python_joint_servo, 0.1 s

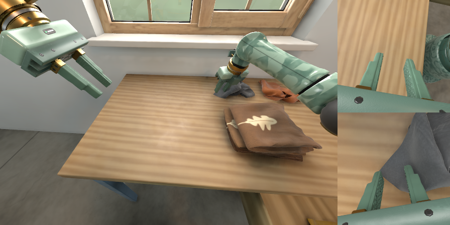R joints 109 25 -74 60 108 -103 -131, 757 -201 812, 25 8 -96, 28 -96 0, 34. L joints 126 63 -70 115 -83 103 -61, 471 184 989, -1 -57 -82, -100 2 0, 34. Torso joints 102. Base. Head 6 46. Camera 268 8 1130, 69 7 -72, 10 -100 0
right.servo_j([1.901, 0.439, -1.297, 1.044, 1.885, -1.806, -2.281])
right.gripper.move(0.034)
left.servo_j([2.201, 1.094, -1.218, 2.015, -1.453, 1.799, -1.066])
left.gripper.move(0.034)
torso.move(0.102)
base.move(0.000, 0.000, 0.000)
head.move(0.100, 0.799)

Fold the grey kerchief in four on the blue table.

right.servo_j([1.886, 0.438, -1.295, 1.036, 1.867, -1.788, -2.299])
head.move(0.101, 0.797)
